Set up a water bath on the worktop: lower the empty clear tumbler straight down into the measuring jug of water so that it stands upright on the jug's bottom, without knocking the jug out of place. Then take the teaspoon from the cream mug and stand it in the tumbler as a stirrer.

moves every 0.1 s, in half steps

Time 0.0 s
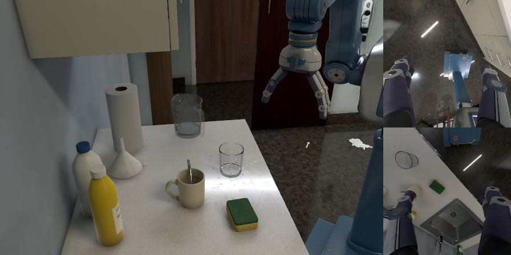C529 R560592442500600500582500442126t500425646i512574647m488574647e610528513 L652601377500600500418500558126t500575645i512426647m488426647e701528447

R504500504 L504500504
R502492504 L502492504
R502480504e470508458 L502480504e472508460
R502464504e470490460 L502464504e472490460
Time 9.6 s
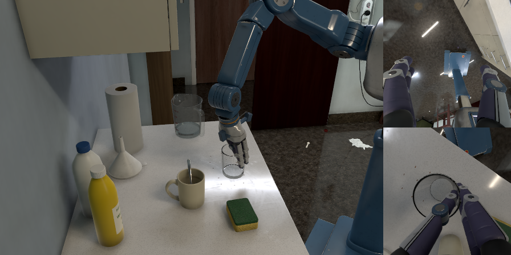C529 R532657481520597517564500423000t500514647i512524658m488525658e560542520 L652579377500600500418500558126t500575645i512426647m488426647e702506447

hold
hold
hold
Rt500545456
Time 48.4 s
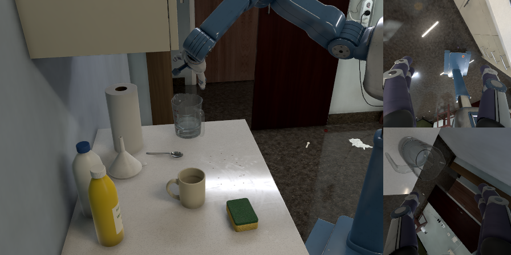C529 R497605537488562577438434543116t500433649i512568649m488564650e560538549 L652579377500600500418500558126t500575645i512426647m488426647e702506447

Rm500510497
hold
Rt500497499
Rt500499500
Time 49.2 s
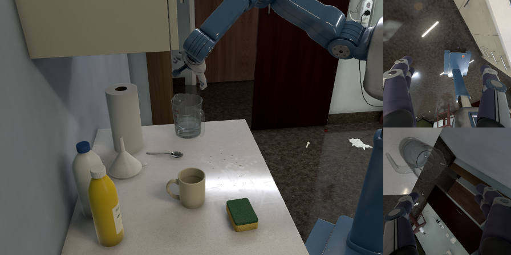C529 R496606536486563577436435541110t500436646i512562647m488563647e560538549 L652579377500600500418500558126t500575645i512426647m488426647e702506447

R490526502498478492500t500508500i500488500m500490500
R482536498498472488500t500506500i500488500m500489500
R478540496496468486500t500506500i500488500m500489500
R476544496496464486500t500506499i500488496m500489499
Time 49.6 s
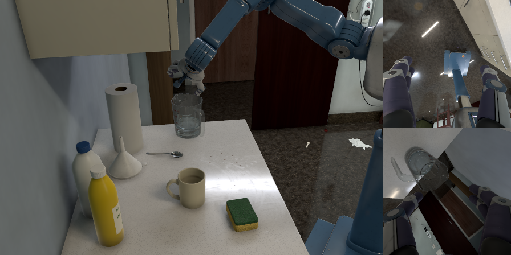C529 R492613534478565573425441530091t500443646i512550647m488552647e559540549 L652579377500600500418500558126t500575645i512426647m488426647e702506447

R478544496496464486500t500507500i500488492m500489496
R478544498496464486500t500508499i500487485m500489491
R476542498496464486500t500509499i500488488m500486485
R476544496496462486500t500509496i500489492m500488488
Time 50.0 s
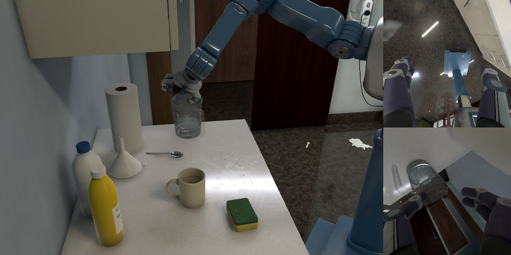C529 R484624530465570562413451507062t500454645i512531632m488534636e557543550 L652579377500600500418500558126t500575645i512426647m488426647e702506447

R476544496496464486500t500509492i500490497m500489492
R478544498496464486500t500510488i500494499m500490497
R476542498496464486500t500512488i500494500m500494499
R476542498496464486500t500510492i500495500m500495500
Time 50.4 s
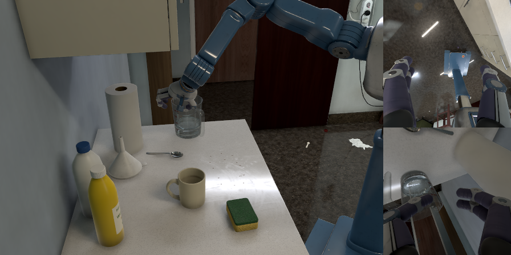C529 R478634526458576550410460485039t500468632i512523631m488524631e556547550 L652579377500600500418500558126t500575645i512426647m488426647e702506447

R478542498496464486500t500508496i500495500m500495500
R478542496496462486500t500506499
R478542496496464486500t500505500
R478544496496464486500t500504500m500500499
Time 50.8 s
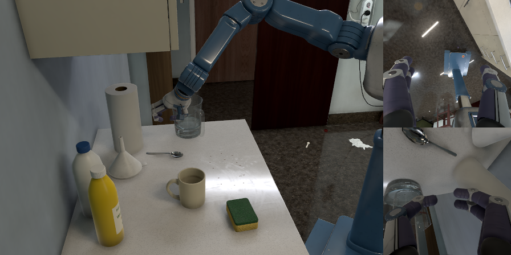C529 R472645523454581536413468462027t500475630i512519631m488520631e554551550 L652579377500600500418500558126t500575645i512426647m488426647e702506447

R476544496496462486500t500507498i500496498m500497498
R478542496494462486500t500502500i500499500m500499500
R478542496494464484500t500504498i500496498m500495499
R482538498496466486500t500501501i500502501m500501501
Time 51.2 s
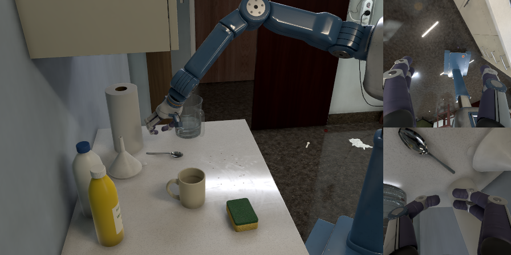C529 R465655519456587521423476441020t500479628i512516630m488517630e552556546 L652579377500600500418500558126t500575645i512426647m488426647e702506447

R484536496496468488500
R488528498498472490500
R492520500498478492500
R498510502498484496500
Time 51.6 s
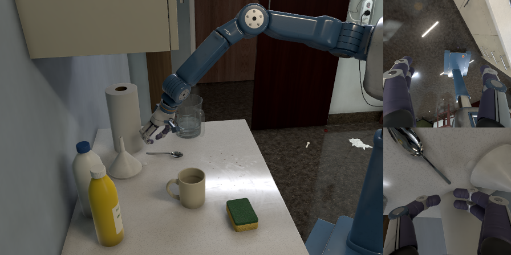C529 R461662516459591512434479428022t500480630i512519631m488519630e550562540 L652579377500600500418500558126t500575645i512426647m488426647e702506447

R504504506498490498500
R508498508
hold
hold
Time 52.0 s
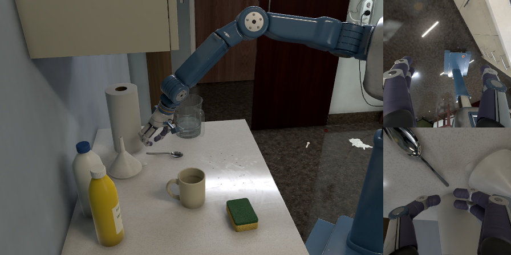C529 R460663516459591509436479426022t500480630i512519631m488519630e550564539 L652579377500600500418500558126t500575645i512426647m488426647e702506447

hold
hold
hold
hold
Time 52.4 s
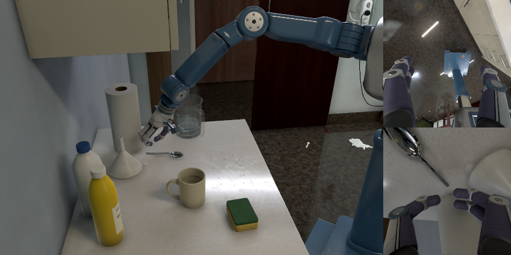C529 R460663516459591509436479426022t500480630i512519631m488519630e550563539 L652579377500600500418500558126t500575645i512426647m488426647e702506447

hold
hold
hold
hold
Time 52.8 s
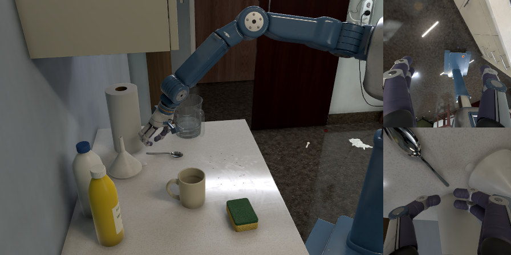C529 R460663516459591509436479426022t500480630i512519631m488519630e550563539 L652579377500600500418500558126t500575645i512426647m488426647e702506447

hold
hold
hold
hold
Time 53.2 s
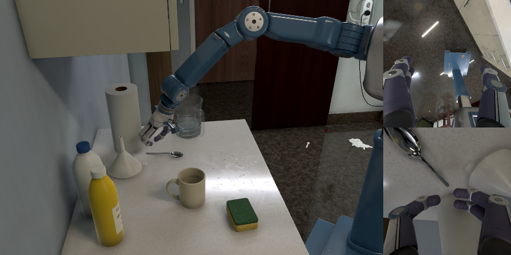C529 R460663516459591509436479426022t500480630i512519631m488519630e550563539 L652579377500600500418500558126t500575645i512426647m488426647e702506447

hold
hold
hold
hold
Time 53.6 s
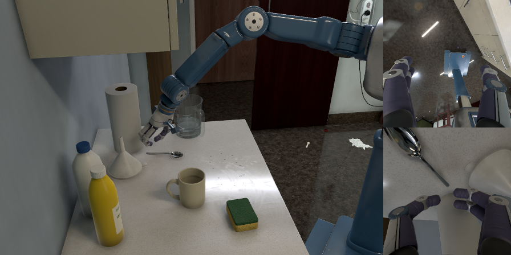C529 R460663516459591509436479426022t500480630i512519631m488519630e550563539 L652579377500600500418500558126t500575645i512426647m488426647e702506447

hold
hold
hold
hold
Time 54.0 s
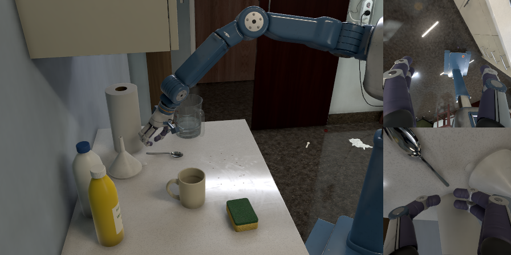C529 R460663516459591509436479426022t500480630i512519631m488519630e550563539 L652579377500600500418500558126t500575645i512426647m488426647e702506447

hold
hold
hold
hold
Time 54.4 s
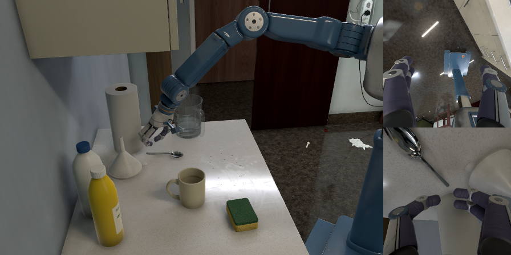C529 R460663516459591509436479426022t500480630i512519631m488519630e550563539 L652579377500600500418500558126t500575645i512426647m488426647e702506447

hold
hold
hold
hold
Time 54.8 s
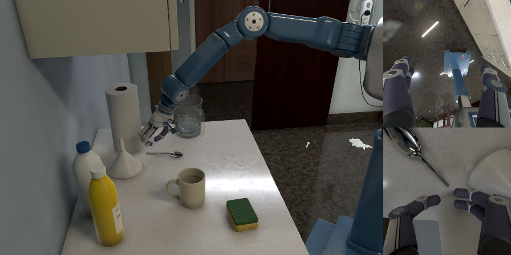C529 R460663516459591509436479426022t500480630i512519631m488519630e550563539 L652579377500600500418500558126t500575645i512426647m488426647e702506447

hold
hold
hold
hold
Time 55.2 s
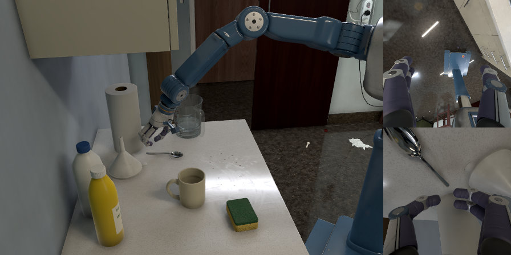C529 R460663516459591509436479426022t500480630i512519631m488519630e550563539 L652579377500600500418500558126t500575645i512426647m488426647e702506447

hold
hold
hold
hold
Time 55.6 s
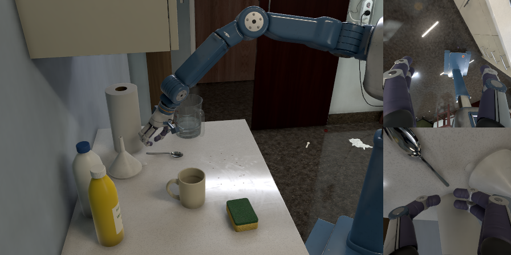C529 R460663516459591509436479426022t500480630i512519631m488519630e550563539 L652579377500600500418500558126t500575645i512426647m488426647e702506447

R514494512502498498500
R518496510502494496500
R520496508504490494500
R522496508504486492500
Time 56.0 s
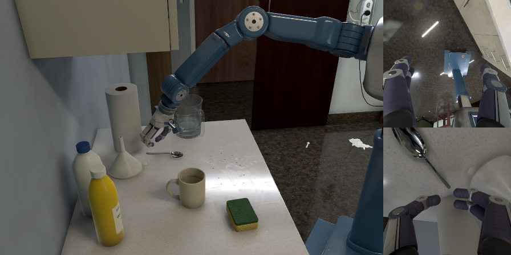C529 R462663516462592509440482422022t500480630i512519631m488519630e550564539 L652579377500600500418500558126t500575645i512426647m488426647e702506447

R524498508504484490500
R524498508504484490500
R524498508504484492500
R522496508504484492500
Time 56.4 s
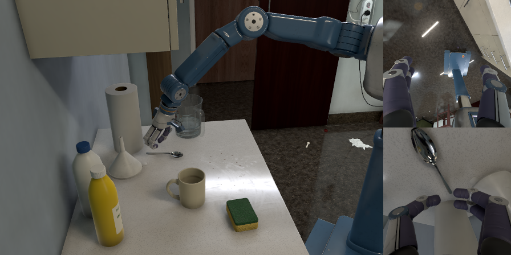C529 R464664515467594506449488415022t500480630i512519631m488519630e549564539 L652579377500600500418500558126t500575645i512426647m488426647e702506447

R524496508504484490500
R524498506504484490500
R522498506504484492500
R522498508504484492500
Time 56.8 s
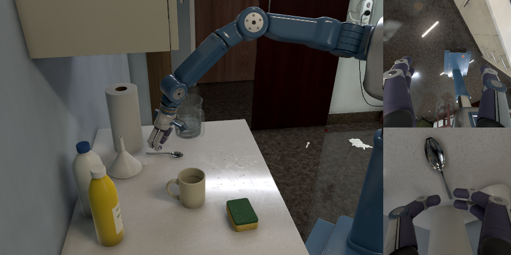C529 R467665514472596505458492409022t500480630i512519631m488519630e549564539 L652579377500600500418500558126t500575645i512426647m488426647e702506447

R522498508504484490500
R524498508504484490500
R524498506504484490500
R522498508504484492500
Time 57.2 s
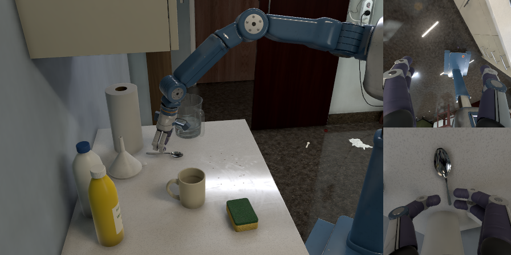C529 R470667513479598504469497405022t500480630i512519631m488519630e549565538 L652579377500600500418500558126t500575645i512426647m488426647e702506447

R520502508504486492500
R518508508504488494500
R514516508
R512520510502498500500
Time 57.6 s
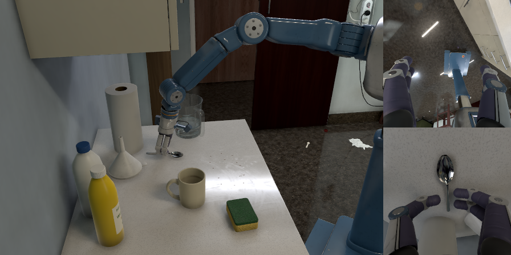C529 R472670513483598504478500402022t500480630i512519631m488519630e549567535 L652579377500600500418500558126t500575645i512426647m488426647e702506447

R510518512
R510512512
hold
R508496510
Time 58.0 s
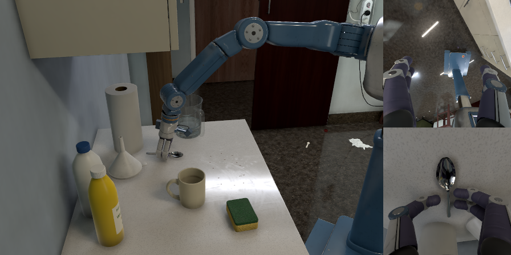C529 R472674513483598504479500402022t500480630i512519631m488519630e549570534 L652579377500600500418500558126t500575645i512426647m488426647e702506447

R508492510
hold
hold
Rt500505500i500495500m500495500
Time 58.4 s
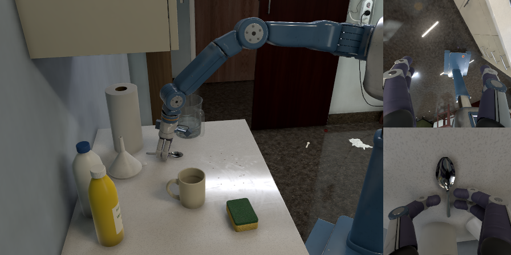C529 R472674513483598504479500402022t500480630i512519631m488519630e549570534 L652579377500600500418500558126t500575645i512426647m488426647e702506447

hold
Rt500505500i500495500
Rt500503500i500495500m500495500
Rt500503500i500495500m500495500
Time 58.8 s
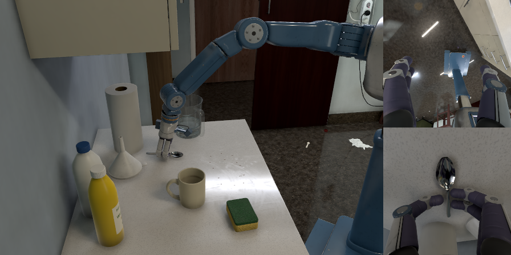C529 R472674513483598504478500402010t500486630i512513631m488513630e549570534 L652579377500600500418500558126t500575645i512426647m488426647e702506447

Rt500503500i500495500m500495500
Rt500504500i500495500m500495500
Rt500504500i500495500m500495500
Rt500504500i500495500m500495500
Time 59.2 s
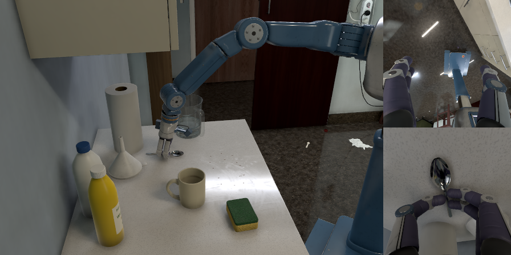C529 R472674513483598504478500402001t500489630i512507631m488508631e549570534 L652579377500600500418500558126t500575645i512426647m488426647e702506447

Rt500500499i500499499m500499500
Rt500501498i500499498m500499498
Rt500503497i500498498m500498498
Rt500503498
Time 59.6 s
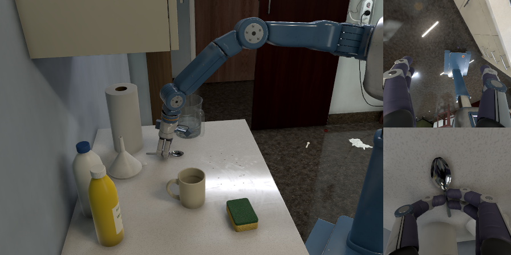C529 R472674513483598504478500402001t500489629i512507630m488507630e549570534 L652579377500600500418500558126t500575645i512426647m488426647e702506447

Ri500497499
Rt500503499
Rm500497499
hold
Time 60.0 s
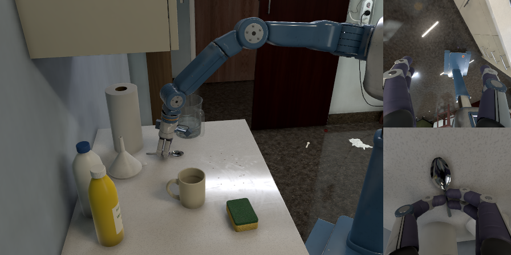C529 R472674513483598504478500402000t500490629i512507631m488507630e549570534 L652579377500600500418500558126t500575645i512426647m488426647e702506447

hold
hold
R508488510
R510484510
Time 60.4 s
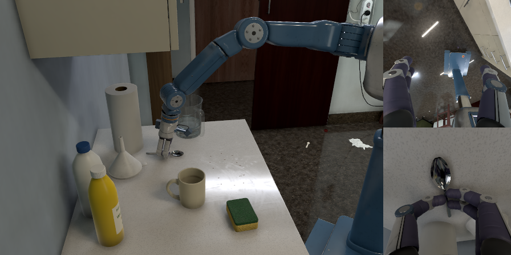C529 R472673513483598504479500402000t500490629i512507631m488507631e549570534 L652579377500600500418500558126t500575645i512426647m488426647e702506447

R516480512502502500500
R524482512
R534486510
R542490508
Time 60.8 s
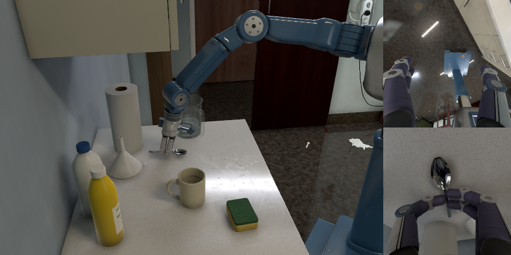C529 R475672512483598504478500402000t500490629i512507631m488507631e549566537 L652579377500600500418500558126t500575645i512426647m488426647e702506447

R544492508
R546492508
R548492508
R550492506500500498500
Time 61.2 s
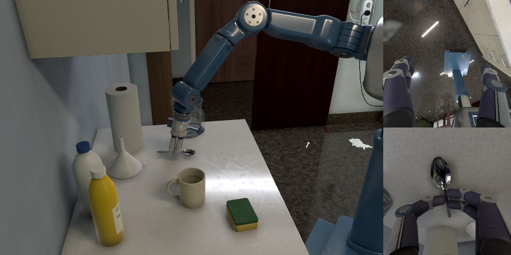C529 R482672512483598504478500402000t500490629i512507631m488507631e550561543 L652579377500600500418500558126t500575645i512426647m488426647e702506447

R550492506
R550492506
R550494508
R550494510
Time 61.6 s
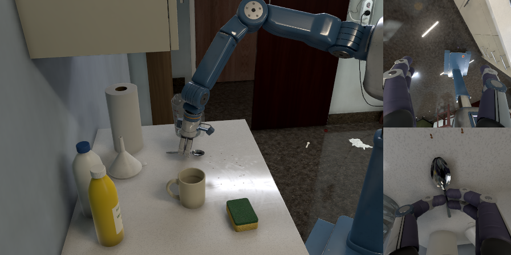C529 R491672510483598504479500402000t500490629i512507631m488507631e551559549 L652579377500600500418500558126t500575645i512426647m488426647e702506447

R542496510
R534500510
R522502510
R514502512
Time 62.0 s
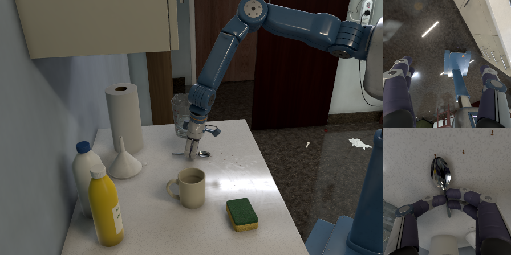C529 R496673510483599504478500402000t500490629i512507631m488507631e552559552 L652579377500600500418500558126t500575645i512426647m488426647e702506447

R510498512
hold
R510494514
hold
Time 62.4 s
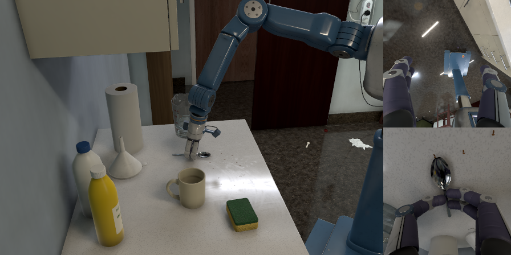C529 R496674510483599504479500402000t500490629i512507631m488507631e551559552 L652579377500600500418500558126t500575645i512426647m488426647e702506447

Rm500496498
hold
hold
hold
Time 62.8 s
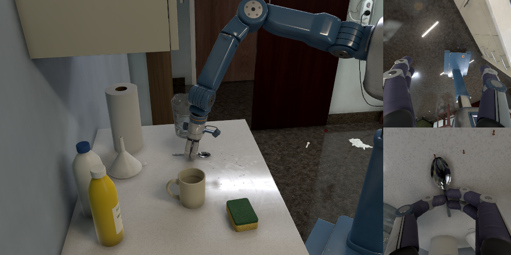C529 R496674510483599504479500402000t500490629i512507631m488507631e551560552 L652579377500600500418500558126t500575645i512426647m488426647e702506447

hold
Rt500502499i500498499m500497498
Rt500501500i500499500m500499500
Rt500499500i500501500m500501500
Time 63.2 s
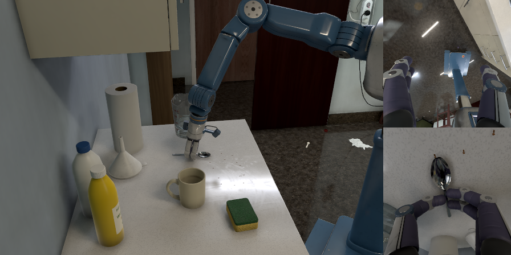C529 R496674510483599504479500402000t500490629i512507631m488507631e551560552 L652579377500600500418500558126t500575645i512426647m488426647e702506447

Rt500496500i500504500m500504500
Rt500494500i500507500m500507500
Rt500488500i500512499m500511500
Rt500493500i500510500
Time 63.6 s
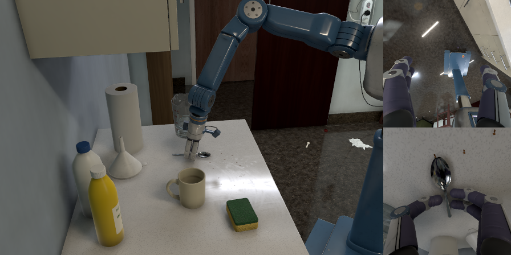C529 R496674510483599504479500402013t500483629i512513631m488513631e551560552 L652579377500600500418500558126t500575645i512426647m488426647e702506447

Ri500506500
hold
hold
hold
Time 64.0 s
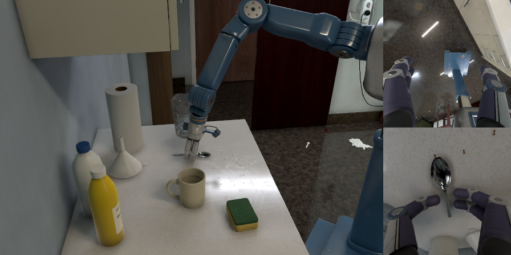C529 R496674510483599504479500402023t500479629i512519631m488519631e551560552 L652579377500600500418500558126t500575645i512426647m488426647e702506447

hold
hold
R506492514
R504492516502502496500
